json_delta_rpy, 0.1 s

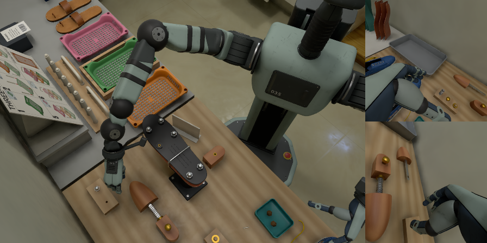R 601 -375 146, 4 4 -100, 94 33 5, 23, tips 13 15 104, 13 64 105, 6 37 62, -8 34 55. L 529 155 355, 24 -75 -61, -78 -52 33, 81, tips 13 10 103, 18 -89 104, 3 -89 105, -11 -90 102. Base. Camera 775 -75 1093, -43 -21 -88, -43 90 0

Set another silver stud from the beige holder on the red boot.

{"right": {"position": {"x": 5.6, "y": -21.2, "z": -14.0}, "rotation": {"roll": -0.9, "pitch": 0.8, "yaw": -3.0}}}
